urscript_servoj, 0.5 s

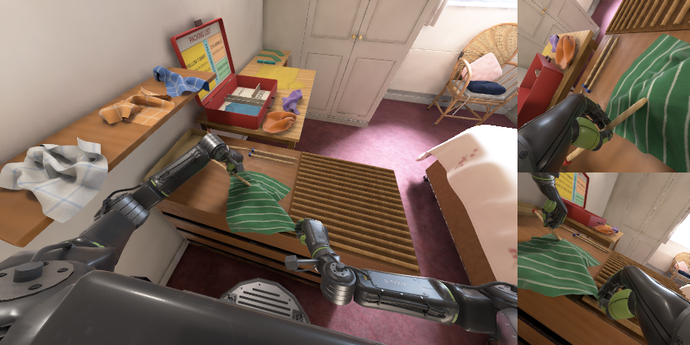R joints 38 45 -97 130 -24 -74 106, 346 -71 726, 29 28 -91, 95 2 31, 0, tips 15 45 122, 21 56 125, 4 56 124, -13 52 122, -28 54 109. L joints 39 35 -42 92 37 -74 6, 543 224 747, -6 21 -97, -90 42 15, 6, tips 16 -35 124, 21 -57 125, 4 -56 125, -12 -54 121, -28 -53 109. Torso joints 351. Base. Head 12 50. Camera 97 16 1316, 63 13 -77, 21 -98 0
servoj([0.6709, 0.7883, -1.6935, 2.2730, -0.4210, -1.2883, 1.8484]) # right
rq_move(255) # right
set_thumb([0.015, 0.045, 0.122]) # right
set_index([0.021, 0.056, 0.125]) # right
set_middle([0.004, 0.056, 0.124]) # right
set_ring([-0.013, 0.052, 0.122]) # right
set_little([-0.028, 0.054, 0.109]) # right
servoj([0.6826, 0.6168, -0.7268, 1.6019, 0.6502, -1.2914, 0.1126]) # left
rq_move(239) # left
set_thumb([0.016, -0.035, 0.124]) # left
set_index([0.021, -0.057, 0.125]) # left
set_middle([0.004, -0.056, 0.125]) # left
set_ring([-0.012, -0.054, 0.121]) # left
set_little([-0.028, -0.053, 0.109]) # left
set_torso([0.351])
set_base([0.000, 0.000, 0.0000])
set_head([0.2083, 0.8722])

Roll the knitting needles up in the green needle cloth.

servoj([0.6583, 0.7927, -1.6980, 2.2798, -0.4379, -1.2928, 1.8510]) # right
set_thumb([0.017, 0.055, 0.118]) # right
set_index([0.020, 0.048, 0.122]) # right
set_middle([0.004, 0.054, 0.123]) # right
servoj([0.8152, 0.5251, -0.8055, 1.5201, 0.5888, -1.4013, 0.0602]) # left
rq_move(255) # left
set_thumb([0.017, -0.056, 0.117]) # left
set_index([0.020, -0.047, 0.121]) # left
set_middle([0.005, -0.050, 0.123]) # left
set_ring([-0.013, -0.052, 0.120]) # left
set_base([0.000, 0.000, -0.0002])
set_head([0.2061, 0.8725])
